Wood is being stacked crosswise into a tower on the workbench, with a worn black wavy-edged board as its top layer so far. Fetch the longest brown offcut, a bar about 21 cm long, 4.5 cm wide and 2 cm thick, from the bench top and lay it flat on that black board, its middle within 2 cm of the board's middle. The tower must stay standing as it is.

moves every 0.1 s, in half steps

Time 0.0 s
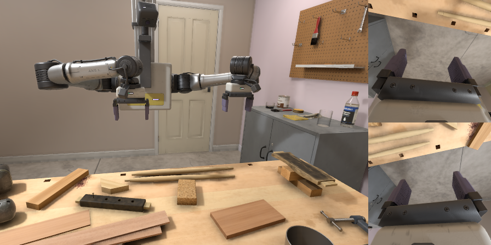C515 R453544429500600500402500479094e374509446 L556539460500600500402500479094e588505534

R500500500500500500475
R494500495500502500500
R483500491500504500500
R463500478500508500500
R440500465500514500500
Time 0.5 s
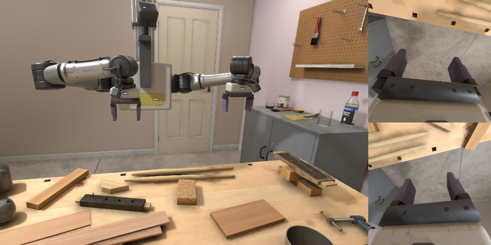C515 R448544426500600500401500484069e371509447 L556539460500600500402500479094e588505534

R422500454500518500500
R412500449500520500500
R410506446500522500500
R411518447500522500500e442506517
R415536449500520500500
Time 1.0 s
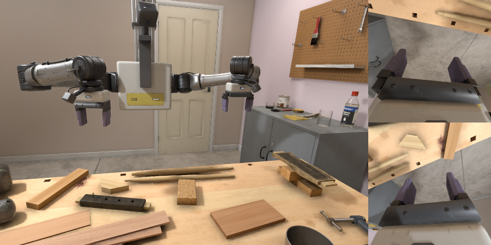C515 R424546412500600500400500503069e355511451 L556539460500600500402500479094e588505534

R420552453500518500500
R427566458500518500500
R434572460498516501500
R439580464498514501500
R445586469500514500500
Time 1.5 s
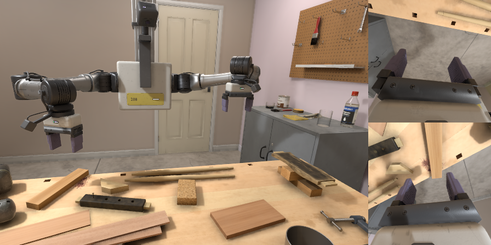C515 R405566401500600500402500519069e344520454 L556539460500600500402500479094e588505534

R459588476500510500500e486536508
R476586486e495530504
R489570493498502501500
R496546498
R500522500
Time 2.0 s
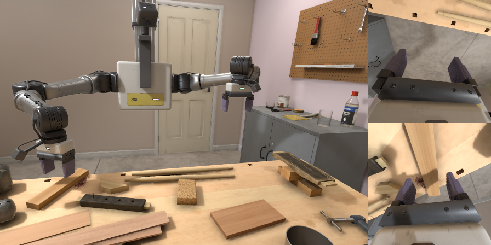C515 R401583398500600500403500522069e343529456 L556539460500600500402500479094e588505534

R502508499
hold
hold
hold
R501510502
R501524502
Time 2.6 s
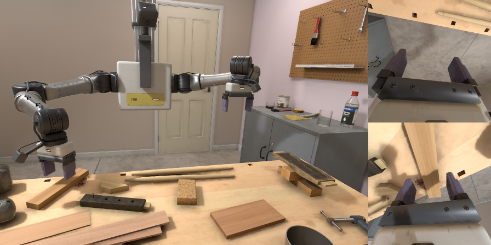C515 R401585398500600500403500522069e343529456 L556539460500600500402500479094e588505534

R501542502
R500554500500500500460
R500546500500500500460
R500530500500500500460
R500512500
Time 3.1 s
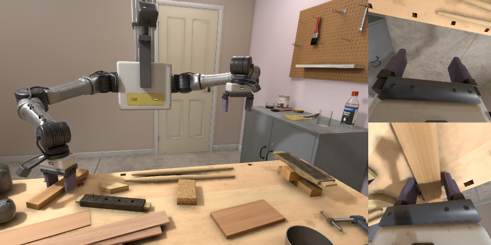C515 R401596398500600500403500522056e345535456 L556539460500600500402500479094e588505534

R500504500500500500460
R500500500500500500460
R500500500500500500460
R500500500500500500490
R500500500500500500490
R500500500500500500490
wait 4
R500486500
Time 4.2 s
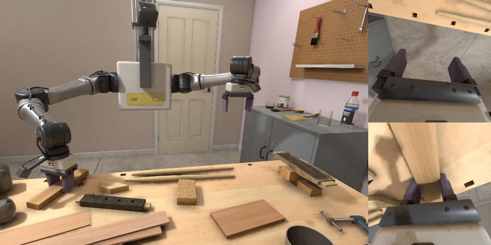C515 R401597398499600500403499522044e345535456 L556539460500600500402500479094e588505534

R500470500
R499442498e495466496
R499420498500498500500
R502402496500492500500
R505400491500486500500
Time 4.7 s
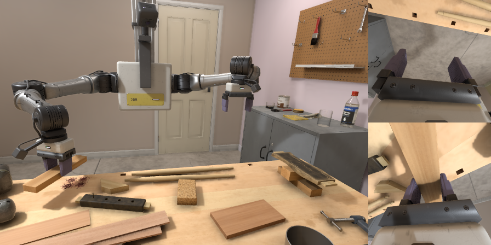C515 R401579398500600500402500520044e343527455 L556539460500600500402500479094e588505534

R507414487501478502500
R511434484501470502500
R512462483500466500500
R510484480500464500500
R511496481500462500500
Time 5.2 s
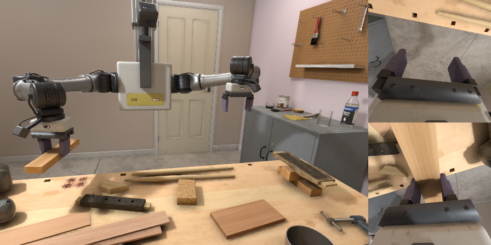C515 R403565394499600500400499492044e348521453 L556539460500600500402500479094e588505534

R512498480500462500500e520496490
R512500480500464500500e521496491
R510500480499464498500e520498490
R510500480500464500500e521500494
R511500481500464500500e525498490
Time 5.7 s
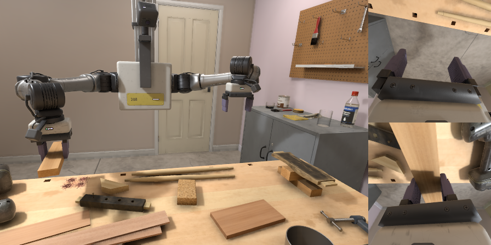C515 R406565389500600500409500458044e354520451 L556539460500600500402500479094e588505534

R511500481500464500500e522498493
R511500481500464500500e524500492
R510500480500464500500e525500493
R511500481500464500500e525498493
R511498481500464500500e525500493
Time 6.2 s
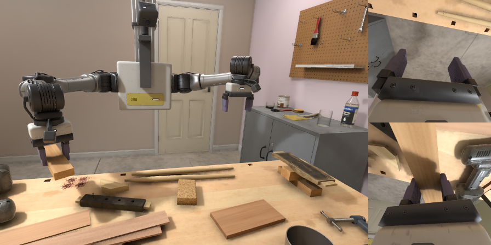C515 R409565383500600500429500430044e360520448 L556539460500600500402500479094e588505534

R511498481500464500500e526500495
R511500481500466500500e526500495
R509498483497470500500e522498493
R506498488497478500500e515496496
R502500493500488500500
